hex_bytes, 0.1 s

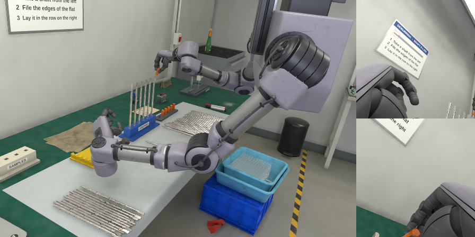R -61 333 1443, -31 89 33, -61 -45 65, 5, tips 15 35 124, 21 55 125, 5 55 126, -12 43 55, -28 40 51. L -182 447 1025, 30 9 95, 71 64 -29, 9, tips 15 -29 108, 22 -63 109, 5 -43 74, -11 -40 66, -27 -38 59. Base. Camera 646, 4 38 93, 99 -11 0

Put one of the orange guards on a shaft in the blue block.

8217E08357CF7E57F3FFF800800800800800800800800800800800800800800800800800800800800800E92800800800800800800800800800800800800800800800800800800
